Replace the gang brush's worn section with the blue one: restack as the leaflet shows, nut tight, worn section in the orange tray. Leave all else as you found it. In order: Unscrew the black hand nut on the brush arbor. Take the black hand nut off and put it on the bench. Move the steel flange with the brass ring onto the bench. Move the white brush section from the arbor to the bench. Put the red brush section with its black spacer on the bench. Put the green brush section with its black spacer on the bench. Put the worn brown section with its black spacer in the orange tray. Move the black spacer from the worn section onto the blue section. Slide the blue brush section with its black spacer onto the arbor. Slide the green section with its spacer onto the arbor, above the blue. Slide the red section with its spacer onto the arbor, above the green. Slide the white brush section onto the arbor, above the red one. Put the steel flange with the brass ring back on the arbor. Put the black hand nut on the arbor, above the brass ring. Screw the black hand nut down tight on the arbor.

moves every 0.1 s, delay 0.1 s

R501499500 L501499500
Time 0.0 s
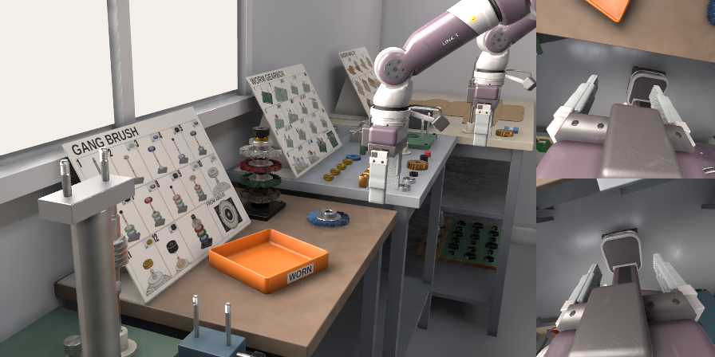C518 R624582587501600500541499591094e682488582 L552589508499600500542501591094e613499501

R501498500 L501498500
R501495500e500496500 L501495500e500496500
R501491500e500492500 L501491500e500492500
R501488500e499487500 L501487500e500487500
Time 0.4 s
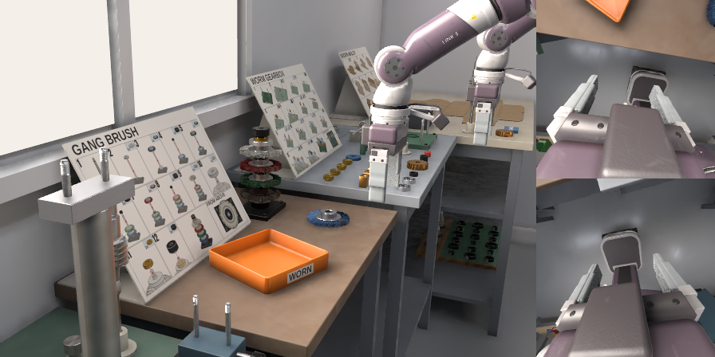C518 R624580587501600500541499591094e682486582 L552587508499600500542501591094e613497501

R501484500e499484500 L501483500e500484500
R501480500e500481500 L501479500e500481500
R501477500e501479500 L501476500e501479500
R502474500e502478500 L501473500e502478500
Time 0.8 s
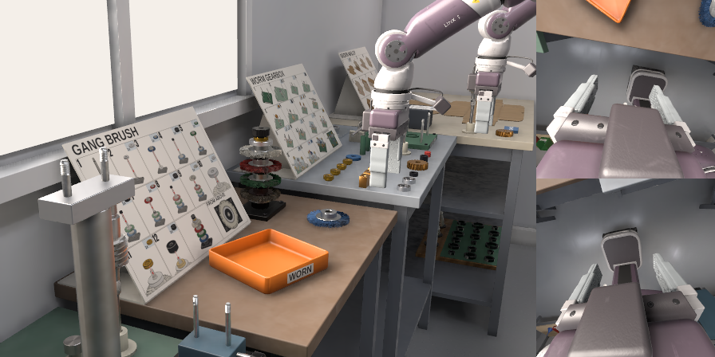C518 R624572587501600500541499591094e683478582 L552579508499600500542501591094e613490501

R502475500e502478500 L501475500e501478500
R501475500e501478500 L501476500e500478500
R501478500e499479500 L501478500e500479500
R501478501e499478500 L501478501e500478500
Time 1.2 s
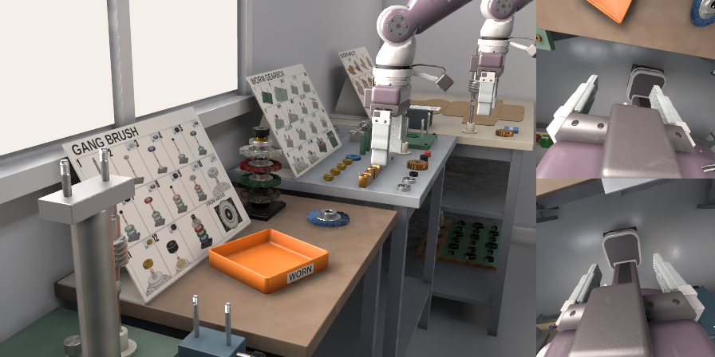C518 R624561586501600500542499591094e683469582 L552569508499600500542501591094e613480501

R501479501e499478500 L501478501e500479500
R501478500e500478500 L501477500e500478500
R501477500e500478500 L502476500e500478500
R501476500e500478500 L502476500e500478500
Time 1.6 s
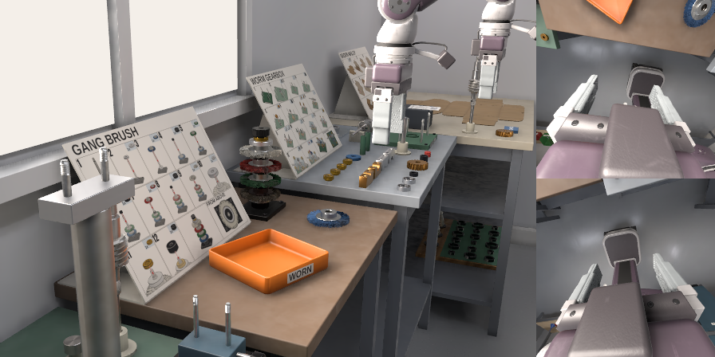C518 R624552587501600500541499591094e683460582 L552560508499600500542501591094e613471501

R501478500e499478500 L501478500e500478500
R501478500e500478500 L501478500e500479500
R501478500e500478500 L501478500e500479500
R501479500e500478500 L501478500e500479500
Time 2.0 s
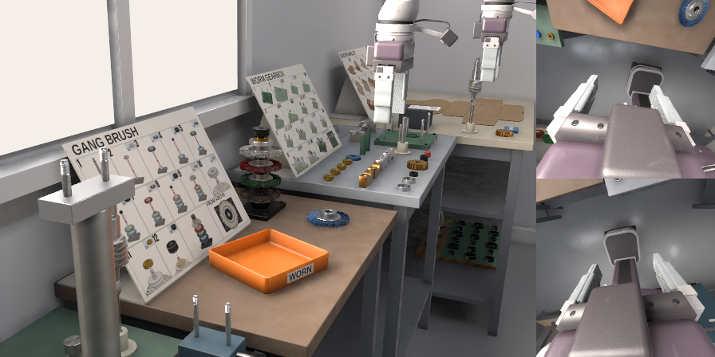C518 R624543587501600500542499591094e683451582 L552550508499600500542501591094e613462501

R502478500e500479500 L501477500e500479500
R502478500e500478500 L501477500e500478500
R501477500e500477500 L502477500e500478500
R501478500e499478500 L501478500e500479500
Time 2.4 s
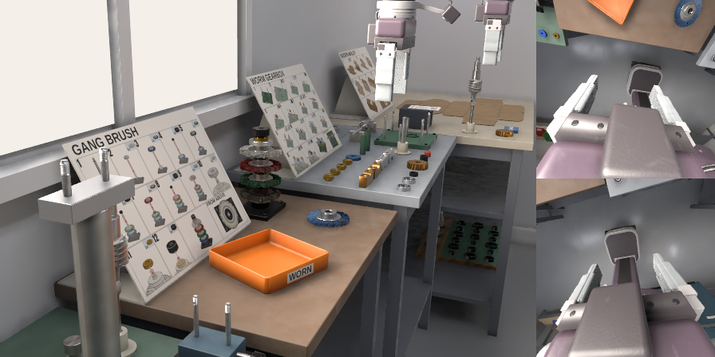C518 R624534587501600500542499591094e683441582 L552541508499600500542501591094e613452501

R501478500e500479500 L501478500e500479500
R501477500e500479500 L501477500e500479500
R502477500e500478500 L501477500e500478500
R502478500e500478500 L502477500e500478500
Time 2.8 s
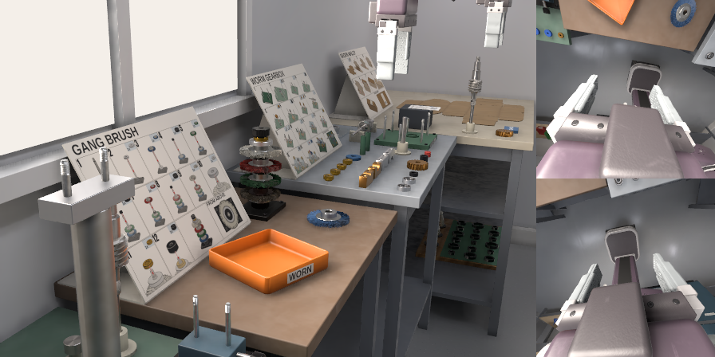C518 R624525587501600500542499591094e683432582 L552532508499600500542501591094e613443501

R501479500e499479500 L502478500e500479500
R501478500e500479500 L501478500e500479500
R501478501e500478500 L501477500e500479500
R501478501e499478500 L501478500e500479500
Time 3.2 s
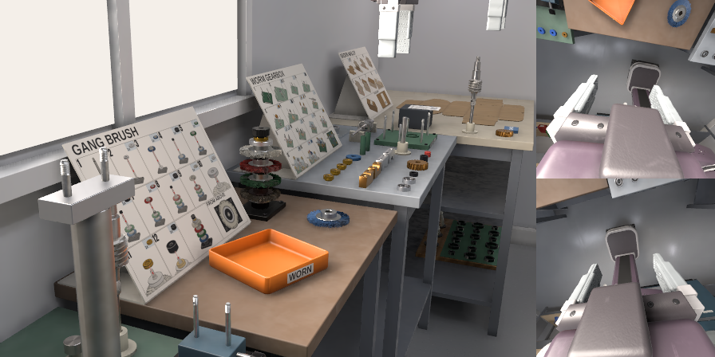C518 R624516587501600500541499591094e683423582 L552523508499600500542501591094e613434501

R502479500e500479500 L502478501e500479500
R502478500e500479500 L501478501e500479500
R502479500e500479500 L501479500e499480500
R501480500e498479500 L501480500e499480500
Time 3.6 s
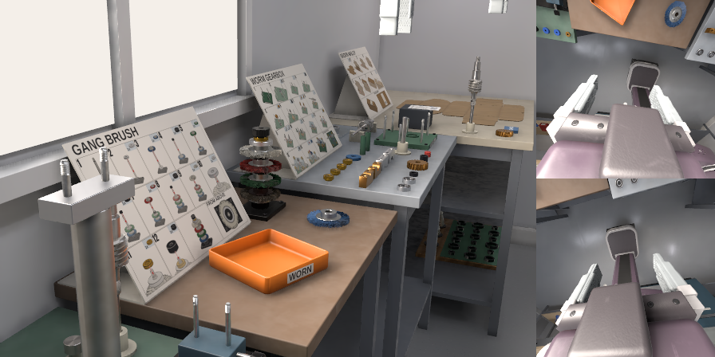C518 R624507587501600500542499591094e683414582 L552514508499600500542501591094e613425501

R501484500e497480500 L502484500e498481500
R501488500e497485500 L502488500e498485500
R501492500e499491500 L501492500e499491500
L501495500
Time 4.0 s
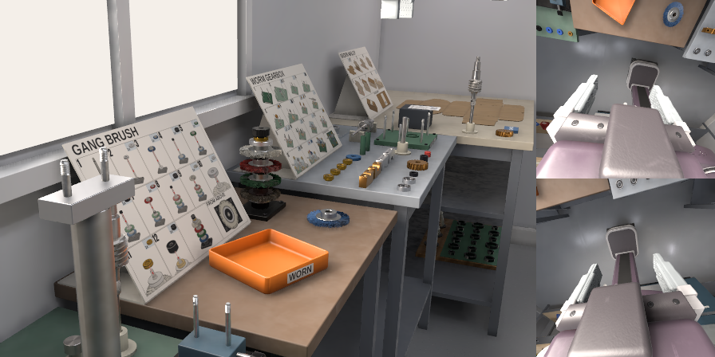C518 R624502587501600500541499591094e682408582 L552509508500600500542500591094e613419501

hold
hold
hold
hold
B503504502
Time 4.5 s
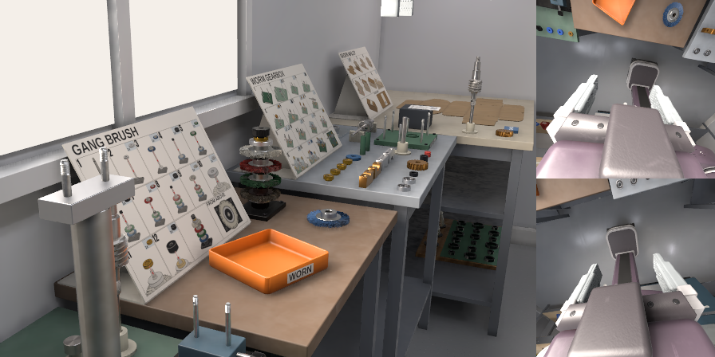C518 R624502587501600500541499591094e682408582 L552509508499600500542501591094e613419501

B509511507
B515519512
B521527516
B526534520
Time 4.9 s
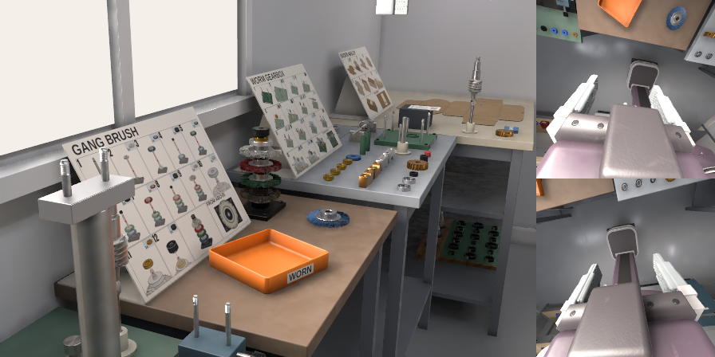C518 R615501581500600500539500592094e672408577 L546508500499600499539501592094e605419494

B531540524
B535546528
B538550531
B540553533
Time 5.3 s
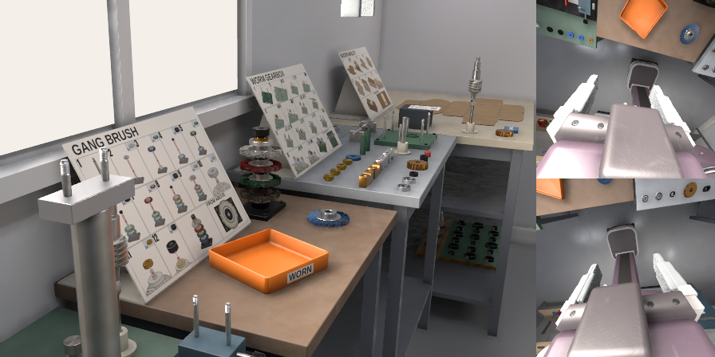C518 R590502563501600500531500595094e648408564 L527509477499600499531501595094e588419476

B541555533
B543557534
B543557534
B541554533
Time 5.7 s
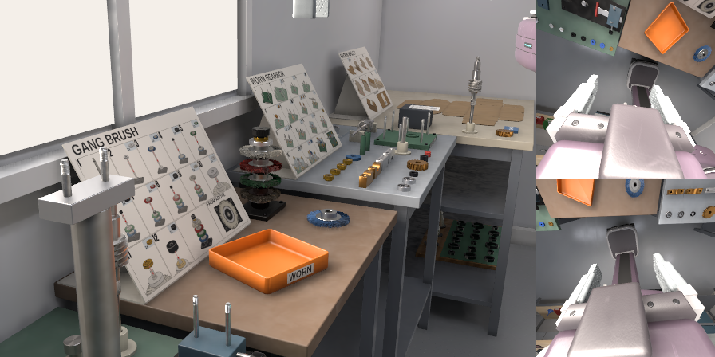C518 R561502538501600500522499598094e620408546 L507509446500600500522501598094e569419452

B539551531
B536547529
B532542526
B528536522
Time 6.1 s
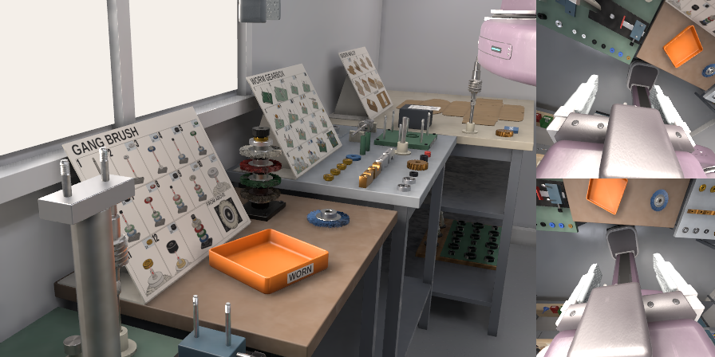C518 R539502514501600501513499599094e597408527 L493509418500600500513500599094e554419429

B523529517
B517522513
B511514508
hold
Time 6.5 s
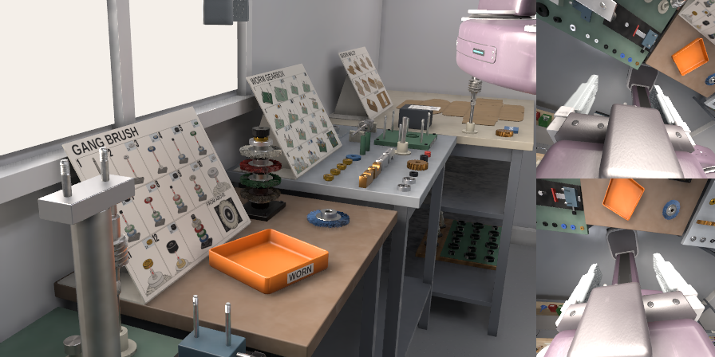C518 R529502502501600501509499600094e586407518 L487509404500600500509500600094e547418418

hold
hold
R499503506500505500500 B500500500
R495507509500512500500
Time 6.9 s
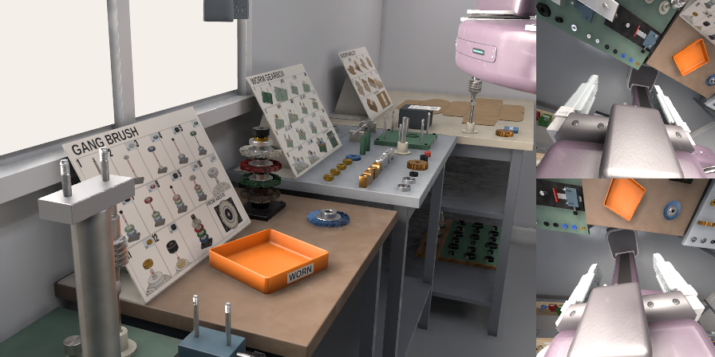C518 R529502504501600500512500599094e585408517 L488508405499600499509501600094e547419418

R490514518500522500500
R488520528500532500500
R487525537500540500500
R486527543500545501500
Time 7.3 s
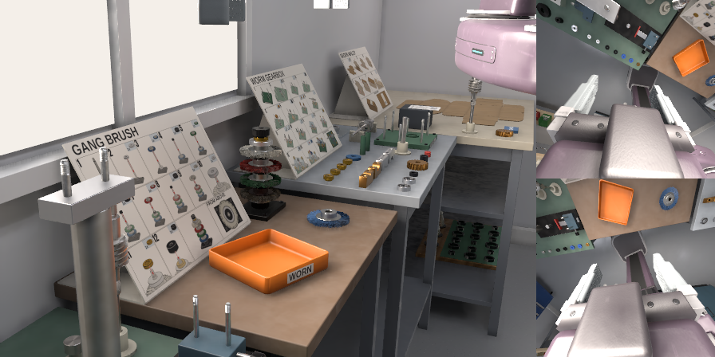C518 R523510513501600500552500585094e578410519 L487509404500600500509500600094e547419417

R484528544501546501500
R483529543501547501500
R483529542501546501500
R484529542501546501500
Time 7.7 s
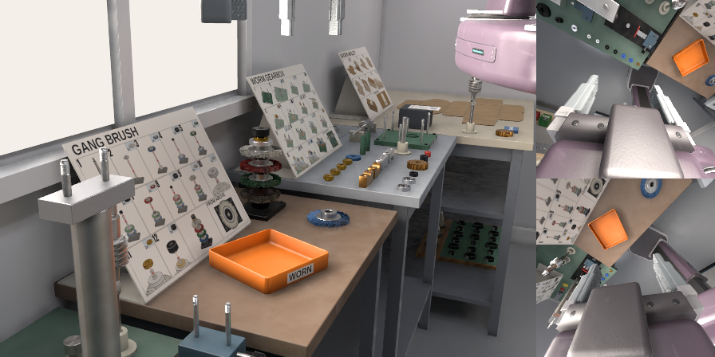C518 R516522531501600499594499533094e565416526 L487509404500600500509501600094e547419417

R484528542501546501500
R484528543501547501500
R484528544501547501500
R484528543501546501500
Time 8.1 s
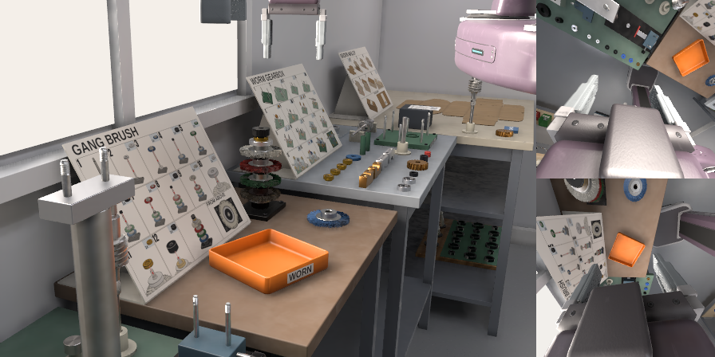C518 R509535549501600499594499467094e553426536 L487509404499600500509501600094e547419417

R483529543501546501500
R483529542501547501500
R483529542501547500500
R484528541501546500500
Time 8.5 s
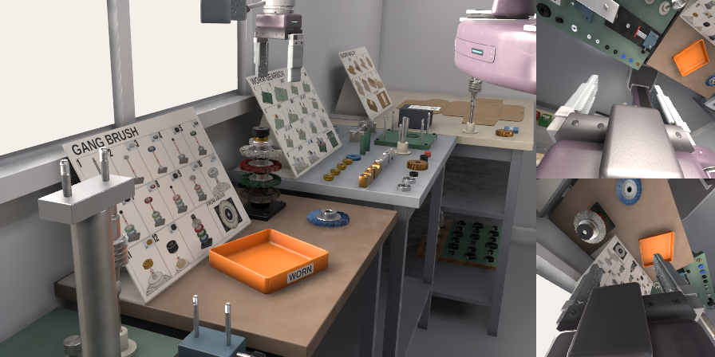C518 R501547566501600499553498415094e544439547 L487509404499600500509501600094e547419417

R484528541501546501500
R486525537501543501500
R489522530501542501500
R491519522501537501500
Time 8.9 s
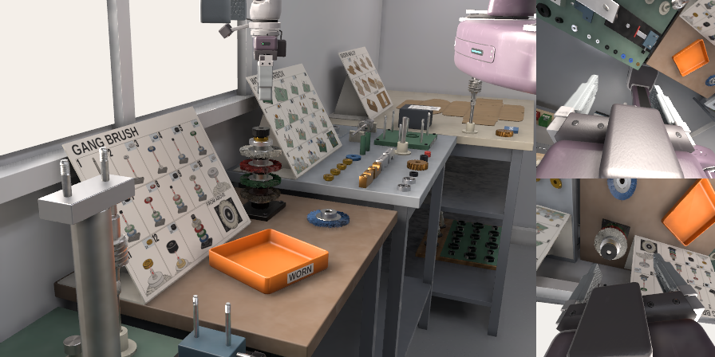C518 R494558581501600498491499400094e539453557 L487509405500600499509501600094e547419417

R493521518501523501500
R494524515
R496522510
R498515505
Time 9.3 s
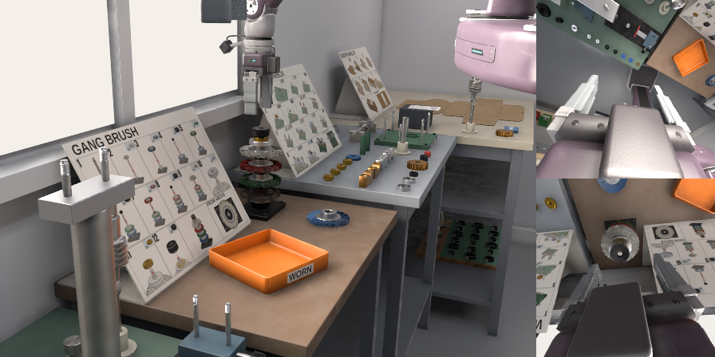C518 R492568587500600499471499404094e536464561 L487509404500600499509501600094e547419417

R500507501
hold
R501499499501500500500
hold
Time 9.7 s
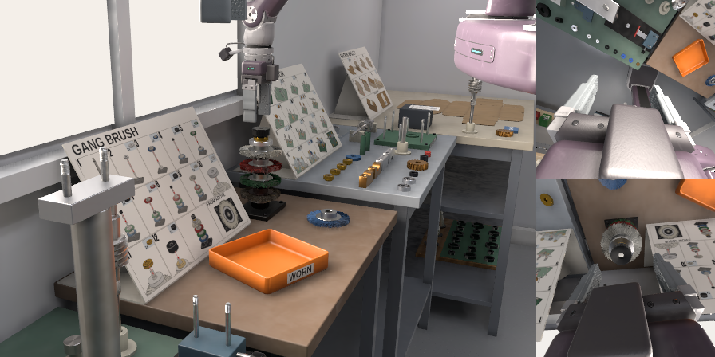C518 R491570588500600500471500404094e536466561 L487509404500600499509501600094e547419417

hold
hold
hold
R501498499
R502497499
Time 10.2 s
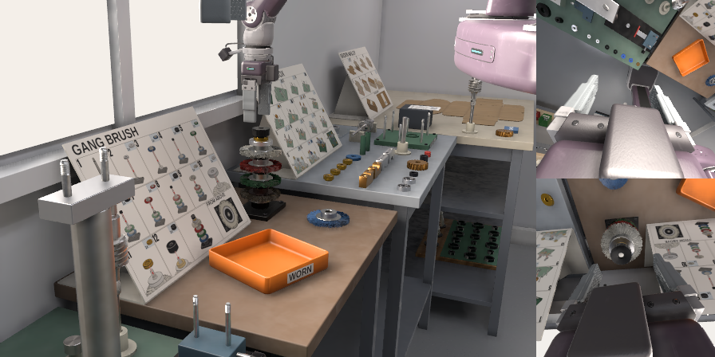C518 R491570588500600500471500404094e536466561 L487509404500600499509501600094e547419417

hold
hold
hold
R503505501500501500470
R505511502500502500500
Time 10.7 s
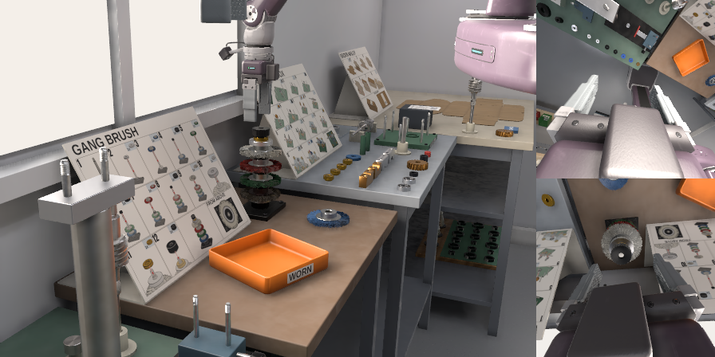C518 R492570588500600500471500404094e536466561 L487509404500600499509501600094e547419417

R507517503500503500500
R507520504500504500500
R505518502
R503514500
